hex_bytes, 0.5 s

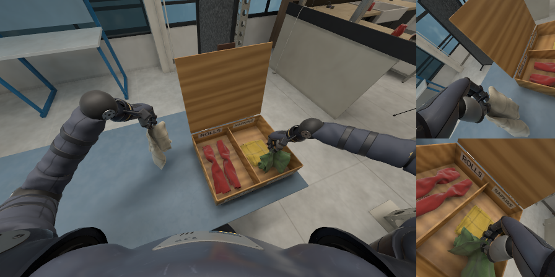R 319 586 348, 11 97 -22, -45 25 86, 0, tips 16 43 122, 21 56 125, 4 56 124, -13 52 121, -28 54 109. L -227 423 361, 0 100 0, -22 0 -97, 0, tips 16 -45 122, 21 -58 125, 4 -54 124, -12 -51 122, -28 -54 109. Base. Head 0 54. Camera 716, 0 81 58, 100 0 0

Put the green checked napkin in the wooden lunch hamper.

82EA098EA9947FA80FFFF800800800800800800800800800800800800800800800800800800800800800FEB800800800800800800800800800800800800800800800800800800800800
